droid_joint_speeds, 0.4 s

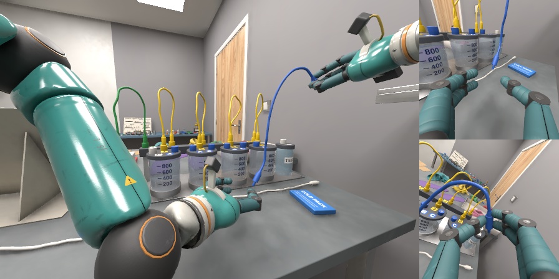R joints 132 68 -133 110 -24 -34 -162, 647 -160 339, 91 41 -10, 38 -67 64, 7, tips 0 -12 144, 12 11 146, -12 12 146. L joints 93 39 -119 119 -21 -83 -140, 516 33 77, 93 -34 -16, -35 -94 0, 39, tips 0 29 145, 12 -27 147, -12 -27 147. Torso joints 476. Base. Camera 198 22 240, 96 24 -14, 24 -97 0

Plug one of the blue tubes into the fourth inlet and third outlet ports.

[0.00, 0.00, 0.00, 0.00, 0.00, 0.00, 0.00, 1.00, 0.000, 0.000, 0.000, 0.000, 0.000, 0.000, 0.000, 0.000, 0.000, 0.00, 0.00, 0.00, 0.00, 0.00, 0.00, 0.00, 0.69, 0.000, 0.000, 0.000, 0.000, 0.000, 0.000, 0.000, 0.000, 0.000, 0.000, 0.000, 0.000, 0.000]
